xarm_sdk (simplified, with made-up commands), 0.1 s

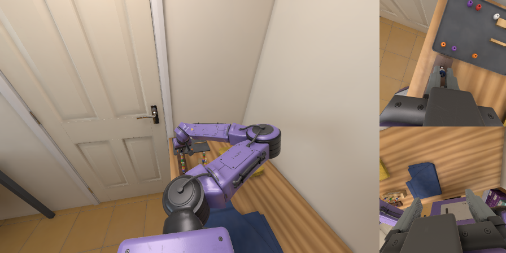R 355 46 496, 0 0 -100, 0 -100 0, 94. L 67 665 89, -9 36 -93, 97 23 0, 14. Base. Head 84 33. Camera 59 89 635, 9 83 -55, 99 -10 0
right.set_servo_cartesian([355.3, 46.4, 496.4, -180.0, 0.1, 0.0])
right.set_gripper_position(850)
left.set_servo_cartesian([66.5, 665.3, 88.6, 179.9, -21.8, 103.5])
left.set_gripper_position(129)
base.move(0.0, 0.0, 0.0)
head.move(84.0, 33.1)

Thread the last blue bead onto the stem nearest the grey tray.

right.set_servo_cartesian([355.3, 46.5, 496.4, -180.0, 0.1, 0.0])
left.set_servo_cartesian([66.4, 664.3, 79.8, 179.9, -21.8, 103.4])
left.set_gripper_position(88)
